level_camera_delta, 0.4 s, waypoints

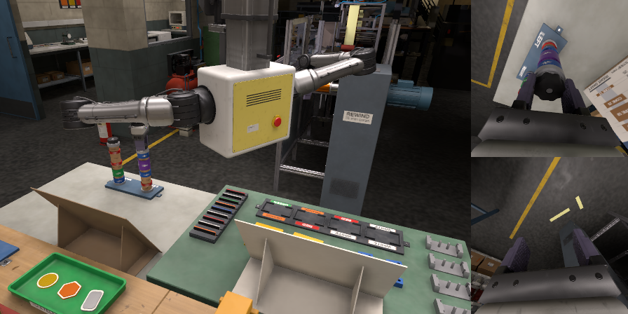R 361 451 1680, -8 100 -3, -41 0 91, 76. L -418 608 1350, 1 100 0, -1 0 -100, 46. Base. Camera 865, 1 44 90, 100 -2 0

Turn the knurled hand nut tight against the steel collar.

R500499500500500500500 L500500500500500500520 B500500500
